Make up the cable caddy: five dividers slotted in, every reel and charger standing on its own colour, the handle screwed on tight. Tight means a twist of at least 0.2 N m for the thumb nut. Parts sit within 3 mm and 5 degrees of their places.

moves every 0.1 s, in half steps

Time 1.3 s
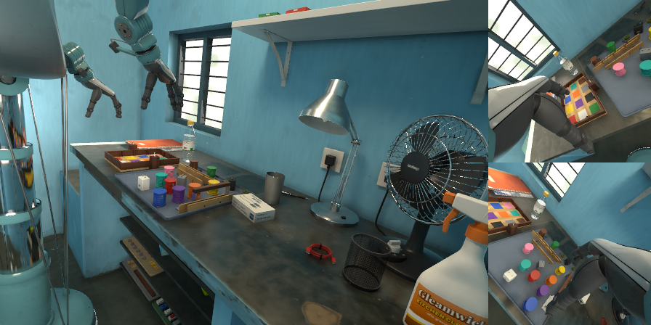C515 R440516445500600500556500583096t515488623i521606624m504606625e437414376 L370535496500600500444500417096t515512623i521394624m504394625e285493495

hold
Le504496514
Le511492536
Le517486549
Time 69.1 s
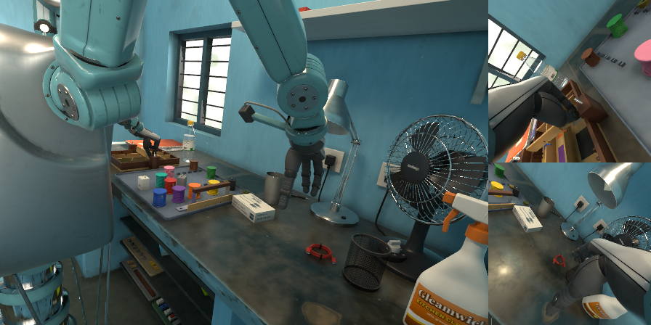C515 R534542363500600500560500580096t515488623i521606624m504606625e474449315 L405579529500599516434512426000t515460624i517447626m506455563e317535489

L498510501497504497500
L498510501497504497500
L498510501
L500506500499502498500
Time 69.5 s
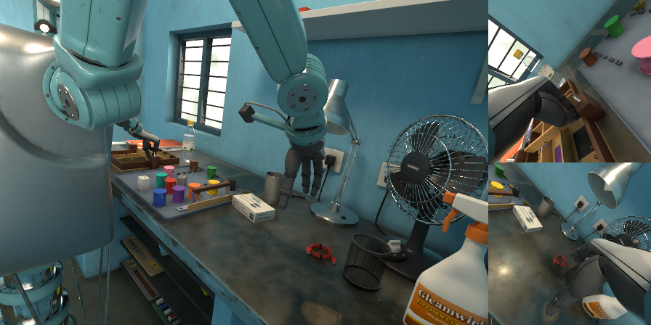C515 R534542363500600500560500580096t515488623i521606624m504606625e474449315 L405581529502599515433512427000t515460624i517447626m506455563e316535488

L500504500
hold
hold
Lt502491497i502509497
Lt500501500i500501500
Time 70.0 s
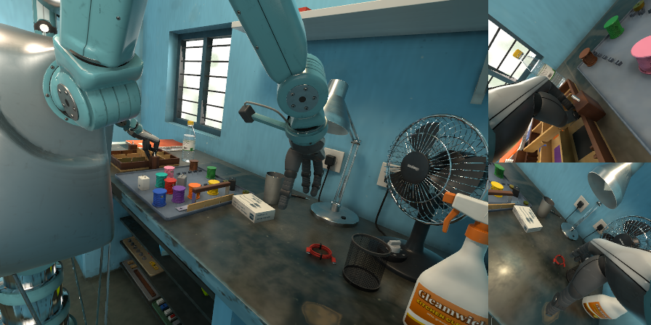C515 R534542363500600500560500580096t515488623i521606624m504606625e474449315 L405581529503599514432512427000t515460624i517447626m506455563e316535488

Li500499500
Lt500502500i499499500
Lt500502500i499498500
Lt500502500i499496500
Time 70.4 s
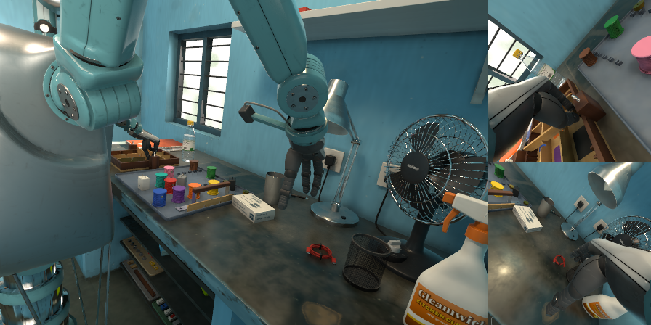C515 R534542363500600500560500580096t515488623i521606624m504606625e474449315 L405581529503599514432512427000t514464624i516447626m506455563e316535488

Lt501508500i498485500m500501504
Lt501510500i498483498m500500506
Li499488497
Lt500502500i500498499m500500503
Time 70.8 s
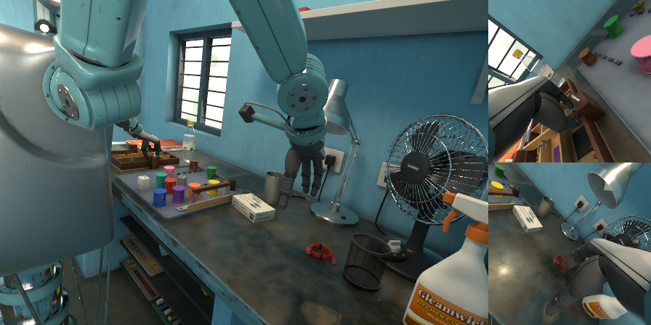C515 R534542363500600500560500580096t515488623i521606624m504606625e474449315 L405581529503599514432512427014t515473624i515433624m506456569e316535488

Lt500498500m500500502
Li500503501m500500502
Lm500500502
Lm500500502
Li500501500m500500502
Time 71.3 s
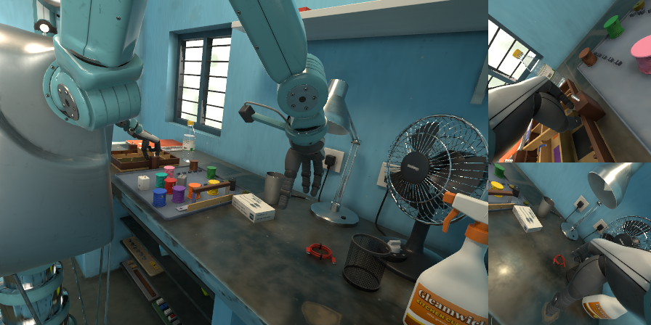C515 R534542363500600500560500580096t515488623i521606624m504606625e474449315 L405581529503599514432512427011t515471625i515435625m506456572e316535488

Lm500500502
L500486500m500500502
L499460503
L487452516498502501500
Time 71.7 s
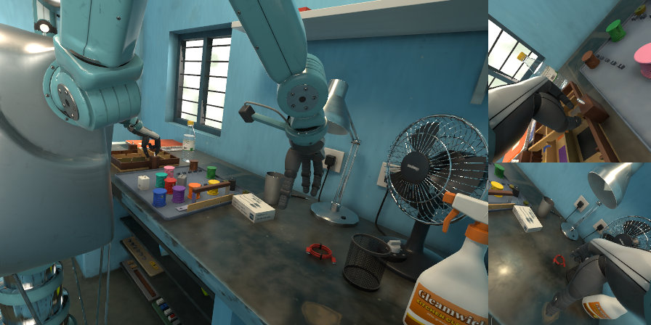C515 R534542363500600500560500580096t515488623i521606624m504606625e474449315 L405576529503599514432512428010t515471625i515435625m506456574e315534488

L469466535492506501500
L457484551486510504500
L452494560485512505500
L455500557486512502500
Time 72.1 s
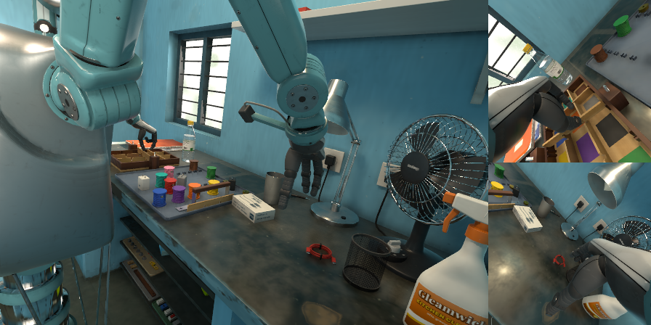C515 R534542363500600500560500580096t515488623i521606624m504606625e474449315 L396573540501600505427504432010t515471625i515435625m506456574e312528489

L462508547487508501500
L474508531492506501500
L489506514
hold
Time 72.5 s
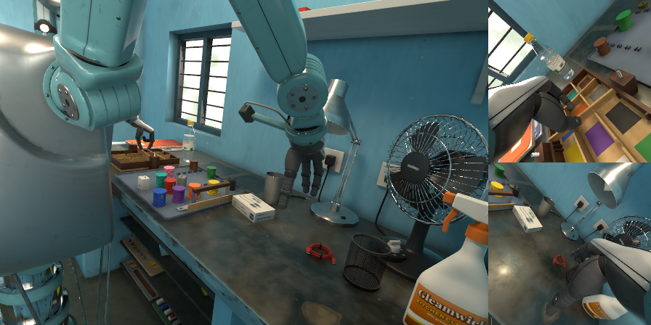C515 R534542363500600500560500580096t515488623i521606624m504606625e474449315 L391574545500600500424500435010t515471625i515435625m506456574e312527489

hold
hold
Lt500501500i500498500m500500501
Lt500509501i500488502m499500511
Lt500524502i502474502m498490532
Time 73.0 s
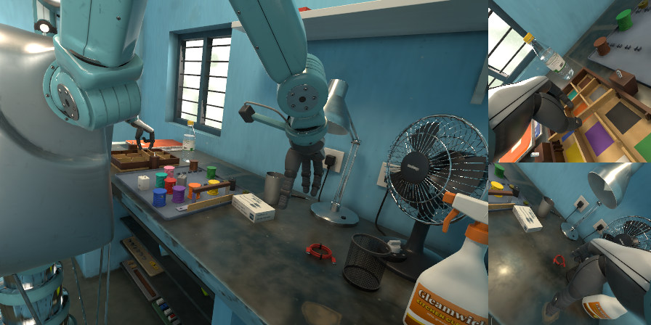C515 R534542363500600500560500580096t515488623i521606624m504606625e474449315 L391574545500600500424500435019t515476625i515427627m506457582e312527489

Lt500533500i502470500m497461546
Lt500531497i502476497m498441536
Li505484496m500457517
Lm501477502
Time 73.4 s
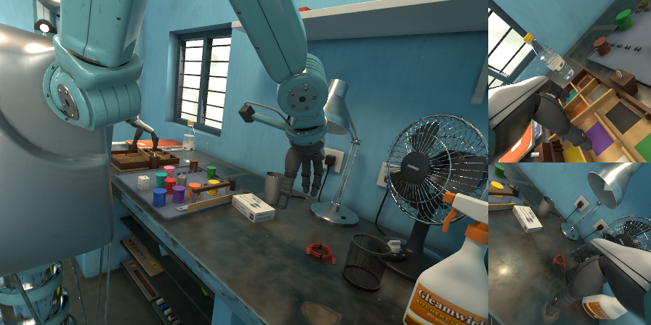C515 R534542363500600500560500580096t515488623i521606624m504606625e474449315 L391574545500600500424500435094t515510624i520400626m504402626e312527489

Lm501489499
hold
Lt500495501i500503500m500508500
L498500501t500489501i500509500m500513500
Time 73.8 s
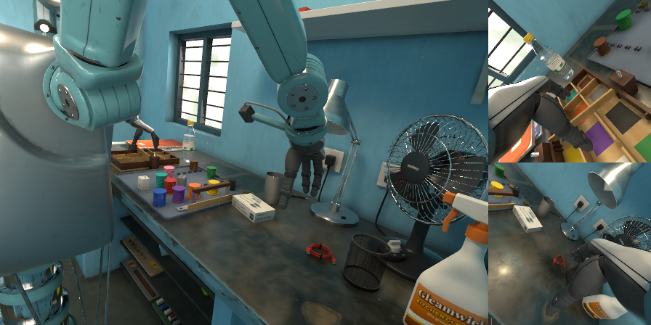C515 R534542363500600500560500580096t515488623i521606624m504606625e474449315 L391574545500600500424500435092t515509624i521402627m504401625e312527489

Lt500485501m500512500
L498502501t500488500i500505498m500511500
L498504501t500489500i500507499m500512500
L498506501t500488500i500511500m500512500
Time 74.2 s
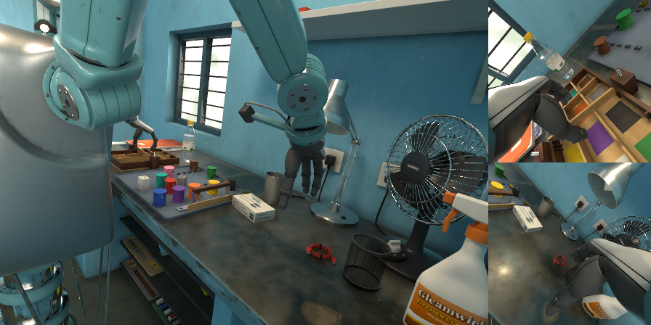C515 R534542363500600500560500580096t515488623i521606624m504606625e474449315 L391575545500600500424500435063t515492624i521412625m505416625e312527489

L498510501t500488500i500512500m500512500
L501516502t500489500i500512500m500512500
L501518502t500491500i500512500m500512500
L500520500t500491500i500512500m500512500
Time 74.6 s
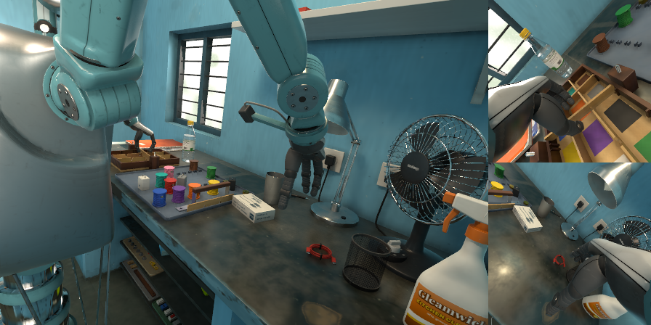C515 R534542363500600500560500580096t515488623i521606624m504606625e474449315 L391578545500600500424500435034t515479625i521428626m505432625e313528489

L499518498t500490500i500512500m500505500
L500514500t500491500i500506500m500504500
L500508500t500496500i500504500
Lm500501500
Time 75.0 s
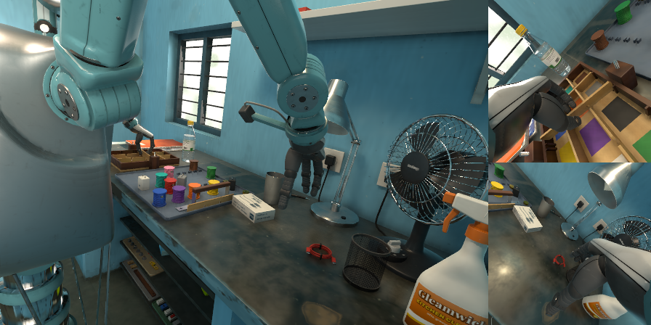C515 R534542363500600500560500580096t515488623i521606624m504606625e474449315 L391580545500600500424500435018t515470625i521437626m505437625e313529489

Lt501494498i500506498m500503499
Lt500498500i500501500m500501500
Li500499500
Lt500498501i500503501m500504501
Lt500495500
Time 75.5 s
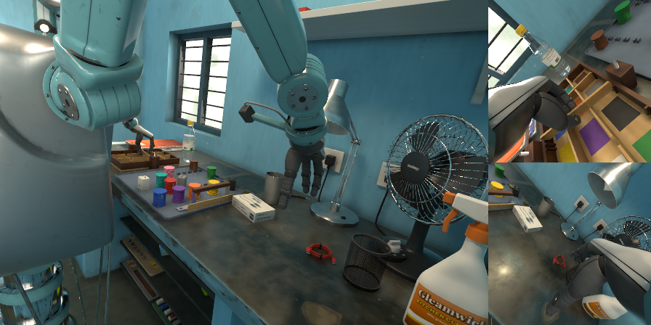C515 R534542363500600500560500580096t515488623i521606624m504606625e474449315 L391580545500600500424500435014t515468625i521439626m505439626e313529489

Lt500494500i500505500m500506500
Lt500494500i500506500m499506500
Lt500495500i500506500m499506500
Li500505499m500503499
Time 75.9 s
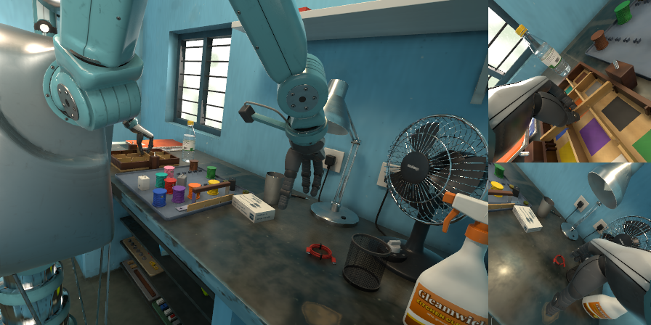C515 R534542363500600500560500580096t515488623i521606624m504606625e474449315 L391580545500600500424500435001t515462625i521446626m504446626e313529489

Lt500492497i500505498m501503498
Lt501484494i499509496m501504497
Lt502479491i499512494m500506496
Lt502481492
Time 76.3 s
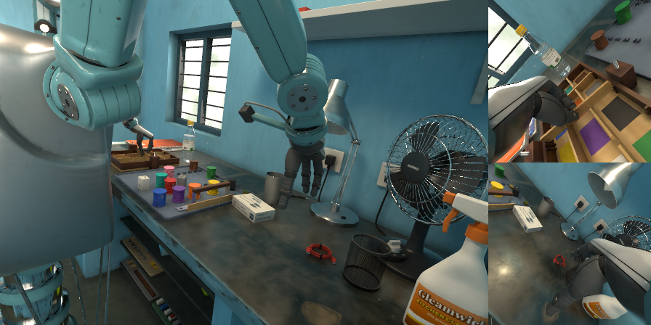C515 R534542363500600500560500580096t515488623i521606624m504606625e474449315 L391580545500600500424500435000t515460624i521447626m504446625e313529489

Lt502481492i499514494m500508496
Lm501508497
hold
hold
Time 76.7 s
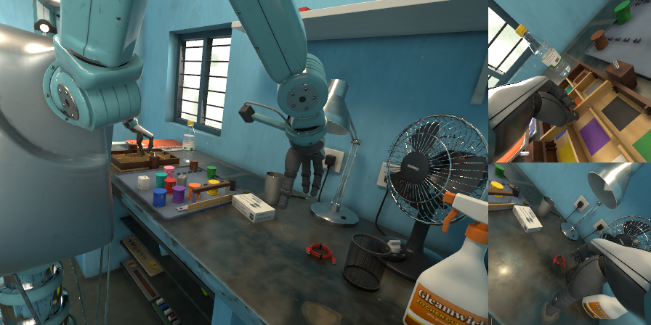C515 R534542363500600500560500580096t515488623i521606624m504606625e474449315 L391580545500600500424500435000t516460624i522447626m504446626e313529489

hold
L500498500
L500494500
L500490500
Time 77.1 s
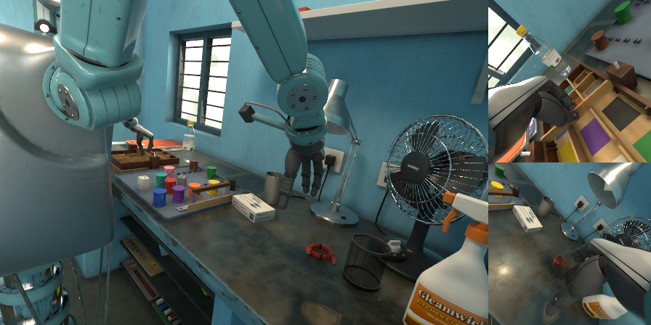C515 R534542363500600500560500580096t515488623i521606624m504606625e474449315 L391580545500600500424500435000t516460624i522447625m505447626e313529489

L500484500
L500480500
L500480500
L500482500
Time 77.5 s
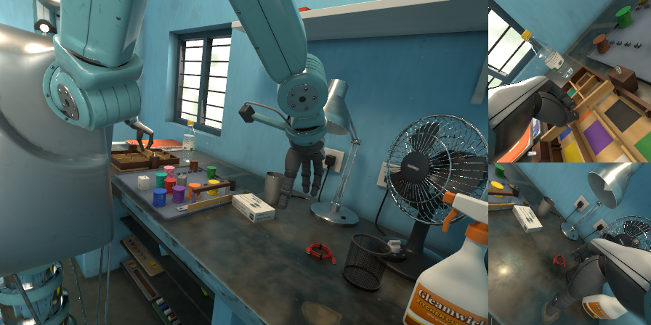C515 R534542363500600500560500580096t515488623i521606624m504606625e474449315 L391576545500600500424500435000t516460624i522447625m505446626e312528489

L499486498502498499500
L496492495504492498500
L495498493505488496500
L493500494507488495500
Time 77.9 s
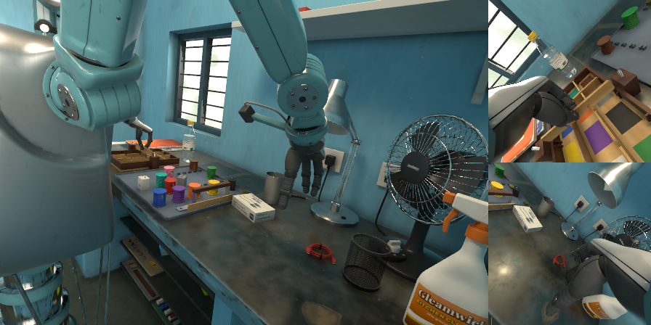C515 R534542363500600500560500580096t515488623i521606624m504606625e474449315 L390574544502600503429504430000t516460624i522447625m505446626e310527488

L496502495505492496500
L498500496501496497500
L499500498
hold
hold
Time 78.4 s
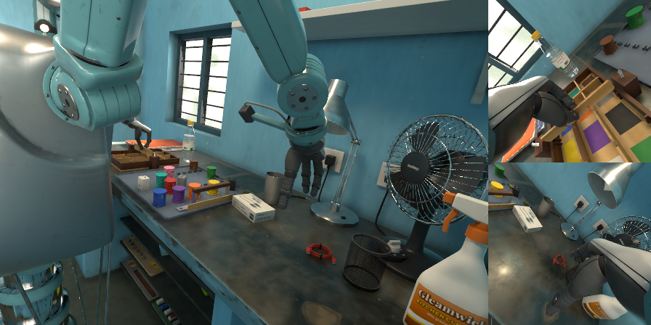C515 R534542363500600500560500580096t515488623i521606624m504606625e474449315 L390574544504600504431505428000t516460624i522447625m505446626e308526487

L500502500503500501500
L500506500503502501500
L500510500503502501500
L500510500
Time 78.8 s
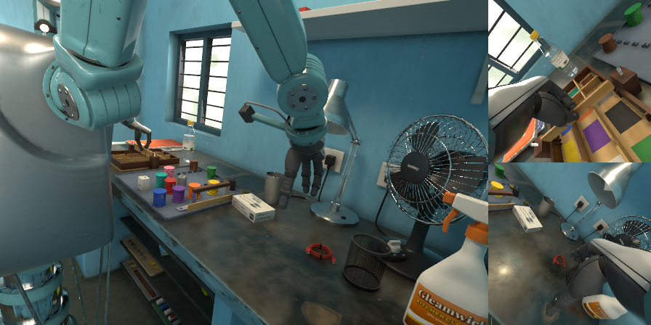C515 R534542363500600500560500580096t515488623i521606624m504606625e474449315 L390576544503600506430506429000t516460624i522447625m505446626e308526487

L500510500
L500510500
L500512500
L500512500
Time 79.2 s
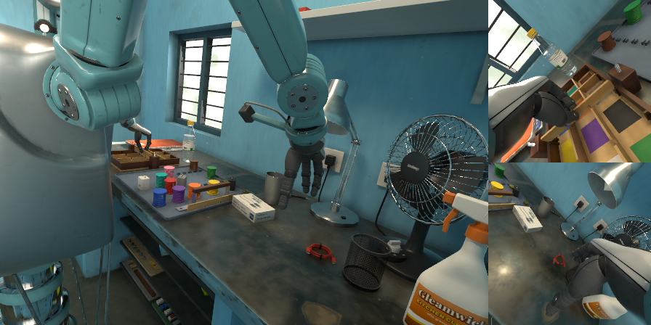C515 R534542363500600500560500580096t515488623i521606624m504606625e474449315 L390578544503600506430506429000t516460624i522447625m505446626e309527487

L500510500
L500508500
L500510500
L500510500
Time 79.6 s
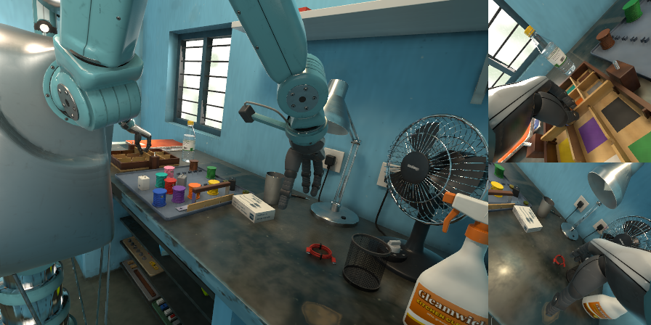C515 R534542363500600500560500580096t515488623i521606624m504606625e474449315 L390580544503600506430506429000t516460624i522447625m505446626e309528487

L500510500
L500510500
L500510500
L500510500
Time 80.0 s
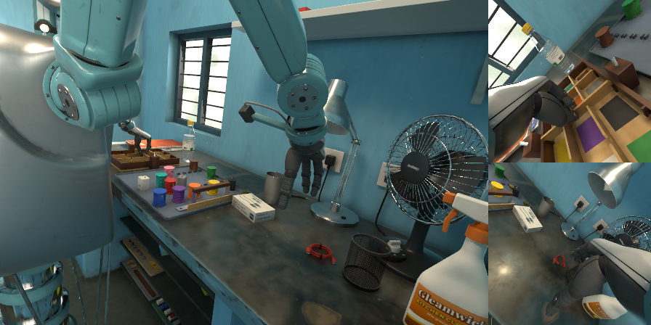C515 R534542363500600500560500580096t515488623i521606624m504606625e474449315 L390582544503600506430506429000t516460624i522447625m505446626e309529487

L500510500
L500510500
L500508500
hold
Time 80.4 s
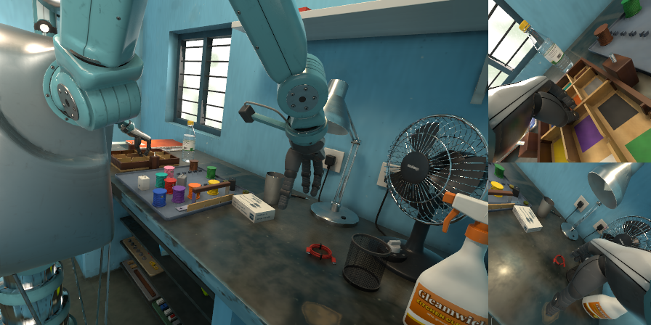C515 R534542363500600500560500580096t515488623i521606624m504606625e474449315 L390584544503600506430506429000t516460624i522447625m505446626e309530486

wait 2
Lt501490496i499507497m500504498
Lt501500500i500501500m500501500
Lt500501500i500499500m500499500
Lt500501500i500498500m500498500
Lt500501500i500498500m500497500
Lt500502500i500497500m500497500
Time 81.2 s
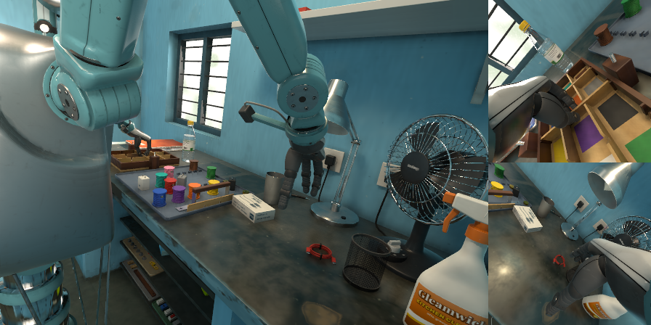C515 R534542363500600500560500580096t515488623i521606624m504606625e474449315 L390584544503600506430506429004t516463625i522445626m505444626e309530486

Lt500508500i500492500m500492500
Lt500510500i499489500m500489500
hold
hold
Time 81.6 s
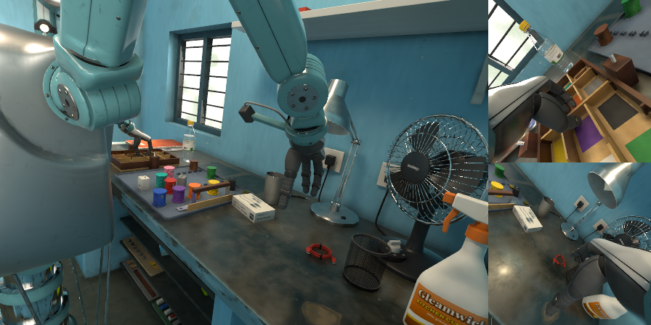C515 R534542363500600500560500580096t515488623i521606624m504606625e474449315 L390584544503600506430506429023t516472625i522435626m504434626e309530486

hold
Lm500500499
hold
Lt499500500
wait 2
L501484497
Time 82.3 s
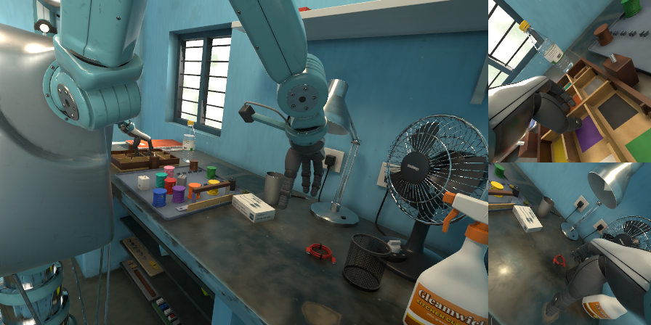C515 R534542363500600500560500580096t515488623i521606624m504606625e474449315 L390584544503600506430506429026t515473625i521433626m504433625e309530486

L505456496500502500500
L514432483500508500500
L529422461500516500500
L544434440498522501500
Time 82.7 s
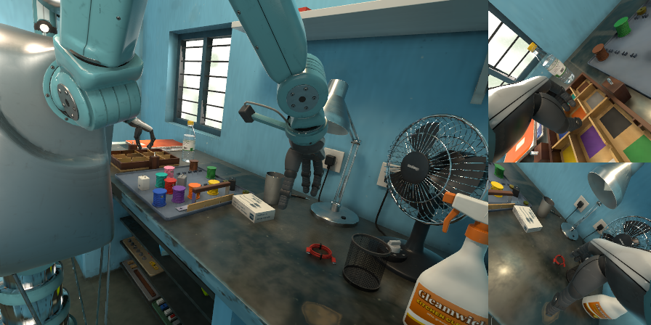C515 R534542363500600500560500580096t515488623i521606624m504606625e474449315 L394570538504600506425507435026t515473625i521433626m504433625e309526487

L558460422498528501500
L567484412498530501500
L568496410499532503500
L568498410498534501500
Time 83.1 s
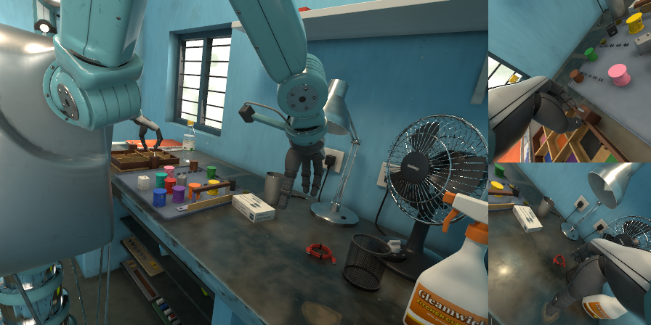C515 R534542363500600500560500580096t515488623i521606624m504606625e474449315 L408566520503600505412505453026t515473625i521433626m504433625e314528490

L568500410498538501500
L568502410498538501500
L567500412498538501500e557520517
L565500415498540501500e564516516
